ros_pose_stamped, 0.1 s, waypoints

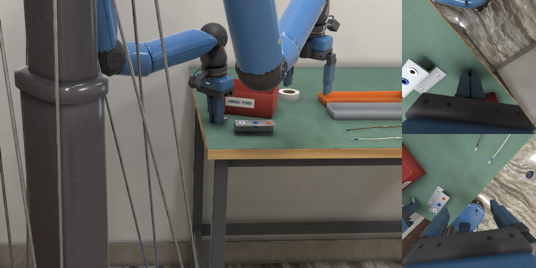R 528 -64 953, 4 1 -100, 19 -98 -1, 94. L 469 179 813, 10 -1 -99, 2 100 0, 7. Camera -748 -989 1416, 66 66 -36, 72 -70 3
right_pose: {position: {x: 0.5277, y: -0.0644, z: 0.9530}, orientation: {x: -0.995, y: -0.097, z: -0.019, w: 0.005}}
right_gripper: {position: 0.0940}
left_pose: {position: {x: 0.4694, y: 0.1789, z: 0.8134}, orientation: {x: 0.010, y: 0.999, z: -0.002, w: 0.050}}
left_gripper: {position: 0.0069}

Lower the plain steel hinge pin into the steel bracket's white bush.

right_pose: {position: {x: 0.5279, y: -0.0642, z: 0.9530}, orientation: {x: -0.995, y: -0.097, z: -0.019, w: 0.005}}
left_pose: {position: {x: 0.4660, y: 0.1710, z: 0.8400}, orientation: {x: -0.032, y: 0.998, z: -0.037, w: 0.034}}
left_gripper: {position: 0.0001}
